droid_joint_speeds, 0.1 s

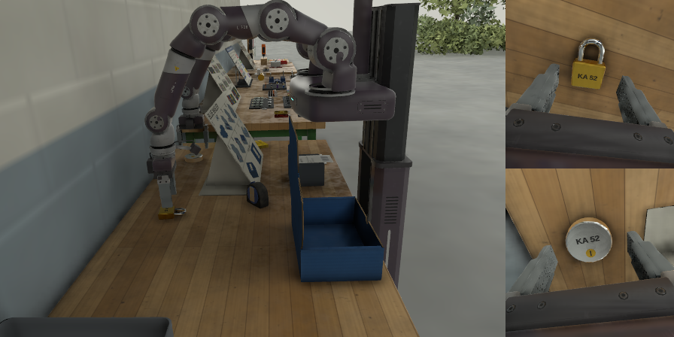R joints 13 69 8 74 0 29 -103, 526 -293 59, 1 0 -100, -100 0 -1, 94. L joints 4 63 16 75 0 27 0, 512 221 60, -1 0 -100, -9 100 0, 78. Torso joints 818. Base. Camera 235 1239 505, 3 -94 -34, -100 -2 -4

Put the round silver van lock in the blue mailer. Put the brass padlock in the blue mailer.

[-0.04, 0.25, 0.01, -0.19, 0.00, -0.07, 0.03, 0.00, 0.00, 0.36, -0.07, -0.35, 0.00, 0.06, 0.00, 0.17, 0.000, 0.000, 0.000, 0.00]
